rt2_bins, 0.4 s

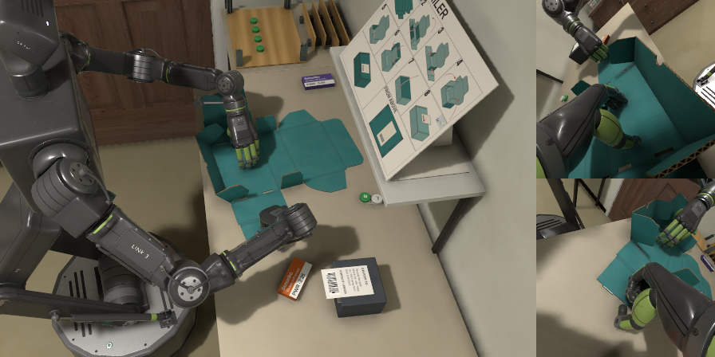R 467 -251 -2, -2 -7 -100, -17 98 -7, 4, tips 16 19 106, 19 33 78, 6 44 74, -10 40 66, -21 39 60. L 469 39 17, 1 0 -100, -2 100 0, 70, tips 16 -3 124, 21 -88 125, 4 -87 125, -13 -90 122, -28 -91 109. Base. Camera 204 -891 1184, 22 56 -80, 94 -33 2

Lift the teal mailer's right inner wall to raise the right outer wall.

0 127 128 126 128 128 128 243 128 128 128 128 128 128 128 128 128 128 128 128 128 128 128 128 128 128 128 128 128 72 128 128 128 128 128 128 128 128 128 128 128 128 128 128 128 128 128 128
